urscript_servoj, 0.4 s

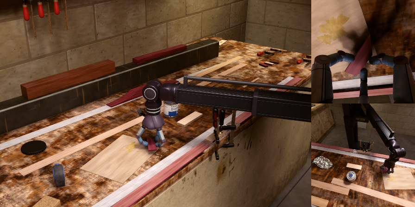R joints 67 261 261 0 -90 154, 428 -885 20, 0 0 -100, -76 65 0, 34, tips 0 -30 133, 18 13 131, -19 13 131. Torso joints 686. Camera 1442 9 841, -68 -59 -42, -65 76 -1
servoj([1.1684, 0.261, 0.261, 0.0037, -1.5688, 2.6866])
rq_move(193)
set_thumb([0.000, -0.030, 0.133])
set_index([0.018, 0.013, 0.131])
set_middle([-0.019, 0.013, 0.131])
set_torso([0.686])

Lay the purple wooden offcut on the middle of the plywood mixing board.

rq_move(220)
set_thumb([0.000, -0.023, 0.130])
set_index([0.017, 0.007, 0.129])
set_middle([-0.018, 0.007, 0.130])
set_torso([0.697])
